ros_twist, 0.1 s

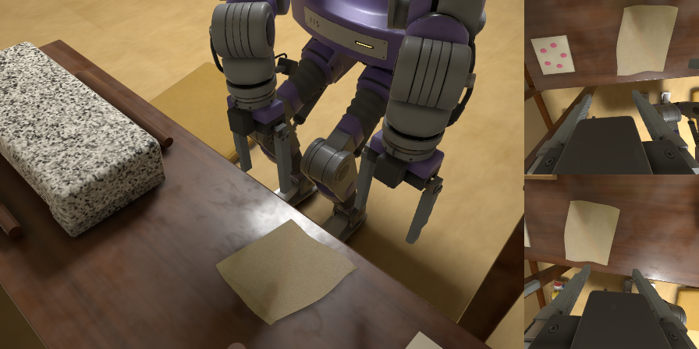R 439 192 118, 0 17 -99, 0 -99 -17, 79. L 393 388 138, 0 0 -100, 0 -100 0, 77. Camera 823 565 657, -50 -49 -71, -70 71 0

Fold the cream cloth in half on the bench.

right_twist: {linear: {x: 0.002, y: -0.045, z: 0.062}, angular: {x: -0.18, y: -0.01, z: 0.00}}
right_gripper: {position: 0.080}
left_twist: {linear: {x: 0.000, y: 0.004, z: 0.005}, angular: {x: 0.00, y: 0.00, z: 0.00}}
left_gripper: {position: 0.080}
